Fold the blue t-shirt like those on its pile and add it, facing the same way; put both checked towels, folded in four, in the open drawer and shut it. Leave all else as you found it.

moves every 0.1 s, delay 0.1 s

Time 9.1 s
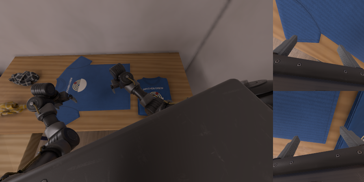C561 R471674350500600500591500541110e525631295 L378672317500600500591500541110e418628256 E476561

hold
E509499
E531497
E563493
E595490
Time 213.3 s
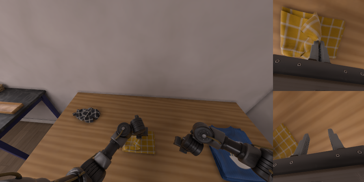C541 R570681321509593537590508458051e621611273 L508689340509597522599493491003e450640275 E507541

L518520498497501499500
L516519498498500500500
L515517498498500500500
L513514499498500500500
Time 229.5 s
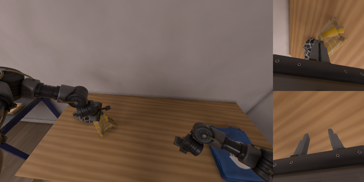C541 R570681321509593537590508458051e621611273 L438650361503587550495550414003e383554321 E507541

hold
hold
hold
hold
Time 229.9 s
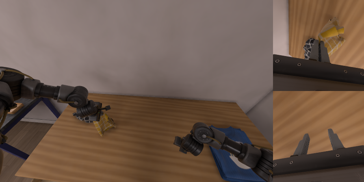C541 R570681321509593537590508458051e621611273 L438650361503587550495550414003e383554321 E507541

hold
hold
hold
hold
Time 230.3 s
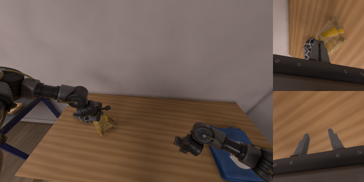C541 R570681321509593537590508458051e621611273 L438650361503587550495550414003e383554321 E507541

hold
hold
hold
hold
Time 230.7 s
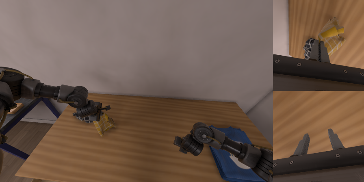C541 R570681321509593537590508458051e621611273 L438650361503587550495550414003e383554321 E507541

hold
hold
hold
hold
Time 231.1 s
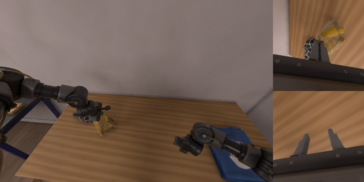C541 R570681321509593537590508458051e621611273 L438650361503587550495550414003e383554321 E507541

hold
hold
hold
hold
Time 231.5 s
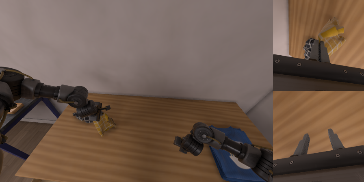C541 R570681321509593537590508458051e621611273 L438650361503587550495550414003e383554321 E507541

hold
hold
hold
hold
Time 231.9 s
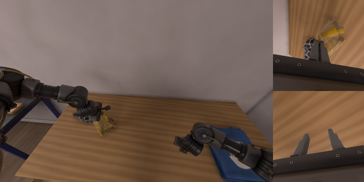C541 R570681321509593537590508458051e621611273 L438650361503587550495550414003e383554321 E507541

hold
L486497498499501501500
L472495496499501502500
L467494494499501501500
L468494492498501501500
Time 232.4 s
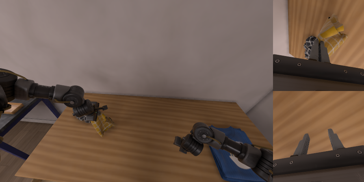C541 R570681321509593537590508458051e621611273 L430648360502587549494549413003e375553315 E507541

L468495491
L470495491499500502500
L471495491498500502500e476503476
L472495490498501502500e478502475
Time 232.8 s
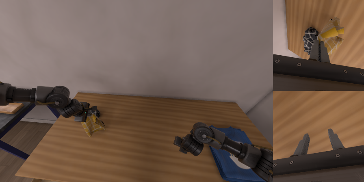C541 R570681321509593537590508458051e621611273 L415646356500589546492546412003e364552304 E507541

L471496488
L472496488499501502500
L473498486
L475498486498500501500
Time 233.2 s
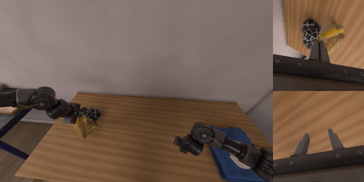C541 R570680321509593537590508458051e621611274 L405644351499589545490545411003e355552293 E507541

L476498486498500502500
L476499486498501502500
L476500484498500502500
L477500483497499501500
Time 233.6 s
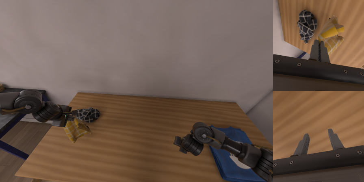C541 R570680321509593537590508458051e621611273 L392644344497591542489541410003e349553282 E507541

L476500481496500501500
L476500479496500502500
L476500477496499502500
L476500476496499502500
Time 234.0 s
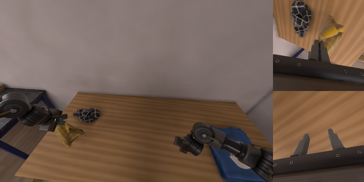C541 R570680321509593537590508458051e621611273 L382644335495593536489536407003e344554270 E507541

L477500475497500502500
L477500474497500502500
L478500473496500501500
L480501473496500501500
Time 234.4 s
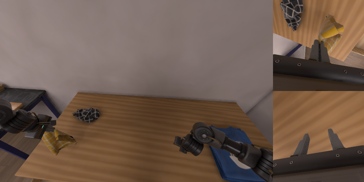C541 R570680321509593537590508458051e621611273 L373644325493594533488532406003e341556257 E507541

L481501472496499502500
L482500472496499502500e498508471
L484500471496500502500
L487500471496500502500
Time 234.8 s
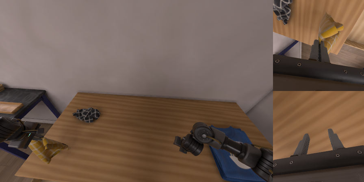C541 R570681321509593537590508458051e621611273 L364644311490596526488525404003e340559243 E507541

L489501471496499502500
L491500472497499501500
L493500472497500501500e501497476
L495501471496500501500e501494480
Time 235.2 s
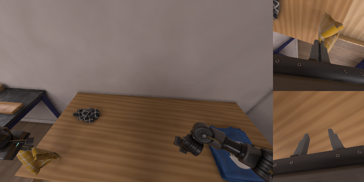C541 R570681321509593537590508458051e621611273 L360644300488597522488521403003e340560232 E507541

L495502471496500500500e502491481
L495502471496499500500e502493479
L495501470496499501500e504495477
L495502470497500501500
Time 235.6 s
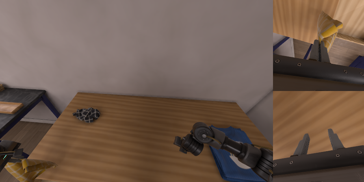C541 R570681321509593537590508458051e621611273 L357645287488598517489515402003e341557223 E507541

L496503469496500500500
L496503469496499500500
L496504470496499500500
L496504470496499500500e508500475
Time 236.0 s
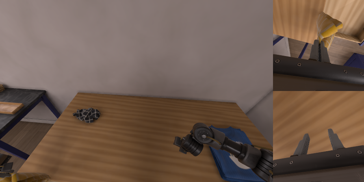C541 R570681321509593537590508458051e621611273 L355647274487598511490510401003e344556213 E507541

L496504469497500500500
L496504470497500501500
L497505470496499501500
L497505471496499500500
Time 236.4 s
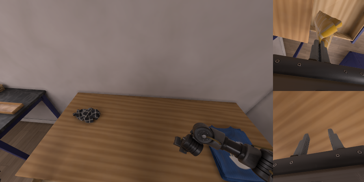C541 R570681322509593537590508458051e621611273 L354649259486599506490504401003e348555202 E507541

L497505472496500500500e511501478
L498505473497500500500
L498506473
L498506474499500499500
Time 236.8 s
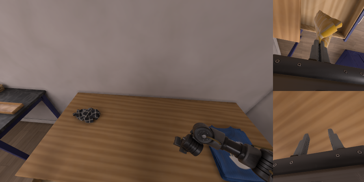C541 R570681321509593537590508458051e621611273 L353651248487599502490500400003e353556192 E507541

L499508475499500498500
L499509475e515499480
L499510476500500498500e512492483
L499511476500500498500e511489487
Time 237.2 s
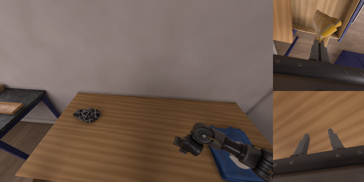C541 R570681321509593537590508458051e621611273 L352655237489599501491500400003e359554183 E507541

L499512477500500498500e508490490
L500513477500500498500e506492492
L500514477e505493494
L500515477500500498500e503492497
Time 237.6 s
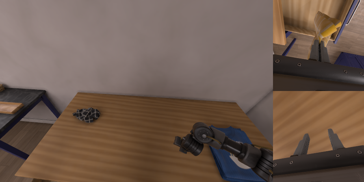C541 R570681321509593537590508458051e621611273 L352661225492600501491500400003e362550179 E507541

L500515478e502494498
L500513480499500498500e501496499
L500508487e500498500
Le500499500
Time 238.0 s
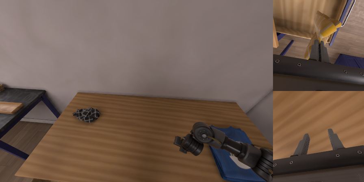C541 R570680321509593537590508458051e621611273 L351666218495600500490500400003e363548179 E507541

L500500499
hold
hold
hold
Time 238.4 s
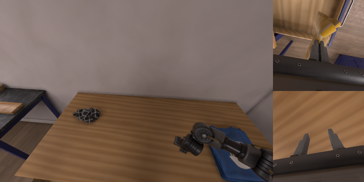C541 R570681321509593537590508458051e621611273 L351667217495600500490500400003e363548179 E507541

hold
hold
hold
hold
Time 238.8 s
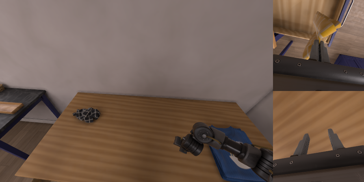C541 R570681321509593537590508458051e621611273 L351667217495600500490500400003e363549179 E507541

hold
hold
hold
hold
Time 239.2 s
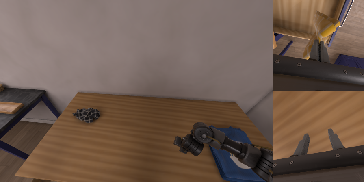C541 R570681321509593537590508458051e621611273 L351667217495600500490500400003e363549179 E507541

hold
hold
hold
hold
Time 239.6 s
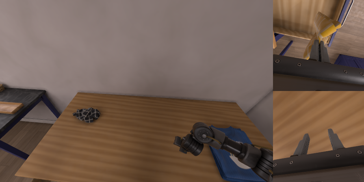C541 R570681321509593537590508458051e621611273 L351667217495600500490500400003e363549179 E507541

hold
hold
hold
hold
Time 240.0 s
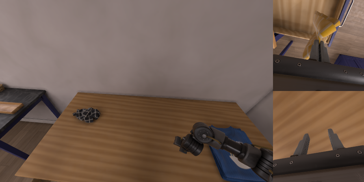C541 R570681321509593537590508458051e621611273 L351667217495600500490500400003e363549179 E507541

hold
hold
hold
hold
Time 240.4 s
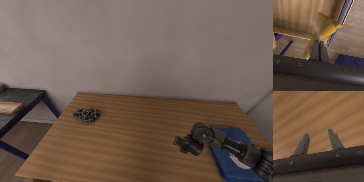C541 R570681321509593537590508458051e621611273 L351667217495600500490500400003e363549179 E507541

hold
hold
hold
hold
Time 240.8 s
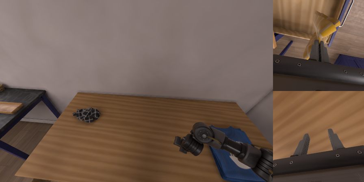C541 R570681321509593537590508458051e621611273 L351667217495600500490500400003e363549179 E507541

hold
hold
hold
hold
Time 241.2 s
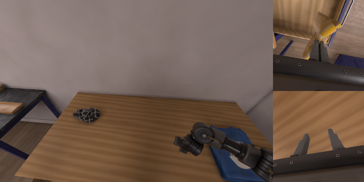C541 R570681321509593537590508458051e621611273 L351667217495600500490500400003e363549179 E507541

hold
hold
hold
hold
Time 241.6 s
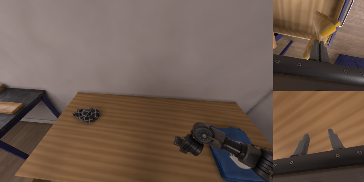C541 R570681321509593537590508458051e621611273 L351667217495600500490500400003e363549179 E507541

hold
hold
hold
Le493490509
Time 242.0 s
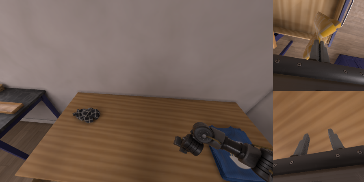C541 R570681321509593537590508458051e621611273 L351667217495600500490500400003e363549179 E507541

Le484481522
L500500501e480479530
Le480480533
Le481482535
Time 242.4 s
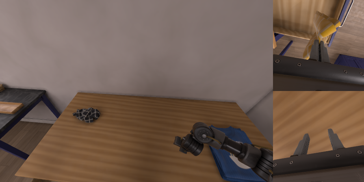C541 R570680321509593537590508458051e621611274 L351667217495600500490500400003e355540191 E507541

Le482486537
L501500501e483490538
L502504506498500497500e485499534
L502509511495500493500
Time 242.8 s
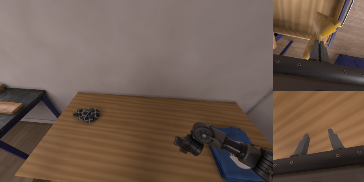C541 R570680322509593537590508458051e621611274 L352667218496600500491499400003e348536207 E507541

L501512512494500491500
L501512510494500492500
L501513507495500494500
L501513504496500496500
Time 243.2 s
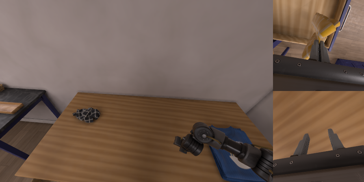C541 R570680321509593537590508458051e621611273 L352672222508599492490492401003e343542218 E507541

L500513502497500497500e494512521
L500514502497501497500e492514543
L501517503497501497500e492516551
L501519504497500497500e497521545
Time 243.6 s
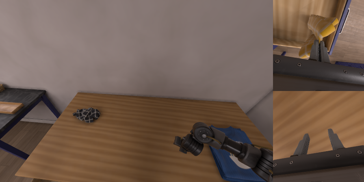C541 R570681322509592537590508458051e621611273 L352680224513598486489488401003e340549235 E507541

L500520508499500497500e499523538
L502521510
L502522514500500499500
L502523518500500498500
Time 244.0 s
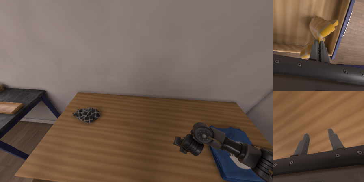C541 R570681321509593537590508458051e621611273 L353688228516598485488487402003e340559250 E507541

L502524520e506525519
L501523520501500499500
L501522518504499500500
L502521520507499500500e505521507
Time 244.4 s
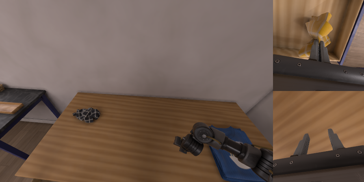C541 R570681321509593537590508458051e621611273 L354700237519597488489490401003e343570257 E507541

L502520518508499501500e504520501
L502520518509498502500e504520498
L502520519509498502500e505520499
L501519518508498502500e505518498
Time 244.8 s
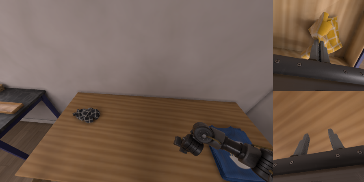C541 R570680321509593537590508458051e621611273 L354708244517598499491501400003e344578257 E507541

L501518518508499501500e506520499
L502518517509499501500
L502517517510499502500
L501517516510499502500
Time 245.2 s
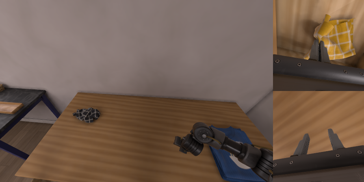C541 R570681321509593537590508458051e621611273 L355717253515598514493515401003e348588257 E507541

L501516516510498501500
L501516516510498501500
L501515515511499501500
L502515515511499501500
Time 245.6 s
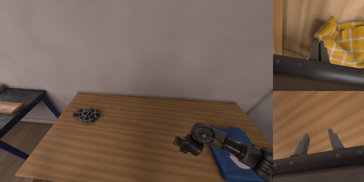C541 R570681321509593537590508458051e621611273 L356724260514595529494530405003e352598254 E507541

L502514515510499502500
L502513515510499502500
L501513513508499501500
L501512512505499501500
